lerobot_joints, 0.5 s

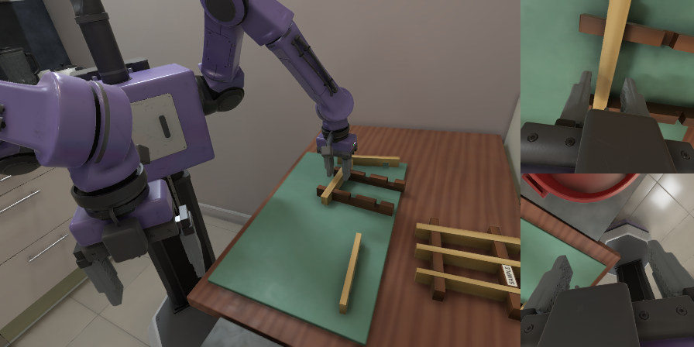R joints 133 12 51 79 111 91 -149, 536 -55 237, 0 1 -100, -21 -98 -1, 94. L joints 142 -7 -43 133 60 -34 43, 297 456 65, -4 10 -99, 91 41 0, 38. Torso joints 704. Base. Camera 835 -24 520, -78 35 -52, 48 87 -14
{"right_j1.pos": 132.6, "right_j2.pos": 11.8, "right_j3.pos": 50.9, "right_j4.pos": 79.4, "right_j5.pos": 110.5, "right_j6.pos": 91.4, "right_j7.pos": -148.6, "right_grip.pos": 100, "left_j1.pos": 142.4, "left_j2.pos": -7.1, "left_j3.pos": -42.8, "left_j4.pos": 133.1, "left_j5.pos": 60.0, "left_j6.pos": -34.4, "left_j7.pos": 43.0, "left_grip.pos": 40, "t1.pos": 704.3, "forward.pos": 0.0, "left.pos": 0.0, "turn_left.pos": 0.0}

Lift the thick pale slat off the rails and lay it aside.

{"right_j1.pos": 132.6, "right_j2.pos": 11.8, "right_j3.pos": 50.9, "right_j4.pos": 79.4, "right_j5.pos": 110.5, "right_j6.pos": 91.4, "right_j7.pos": -148.6, "right_grip.pos": 100, "left_j1.pos": 139.9, "left_j2.pos": -2.5, "left_j3.pos": -40.8, "left_j4.pos": 132.2, "left_j5.pos": 61.2, "left_j6.pos": -29.0, "left_j7.pos": 38.8, "left_grip.pos": 40, "t1.pos": 704.3, "forward.pos": 0.1, "left.pos": 0.0, "turn_left.pos": 0.0}
